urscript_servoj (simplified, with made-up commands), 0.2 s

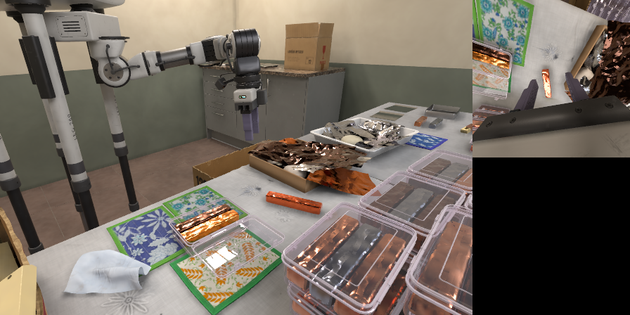R joints -20 99 86 97 -95 -90 -62, 720 -259 925, 9 -3 -100, 26 96 0, 55. Torso joints 589. Camera 715 -956 1155, -5 91 -40, 100 5 -2
servoj([-0.3512, 1.7275, 1.5096, 1.6892, -1.6530, -1.5668, -1.0792])
rq_move(127)
set_torso([0.589])

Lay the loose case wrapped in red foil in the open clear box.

servoj([-0.2919, 1.6679, 1.5870, 1.6149, -1.5546, -1.4739, -0.9837])
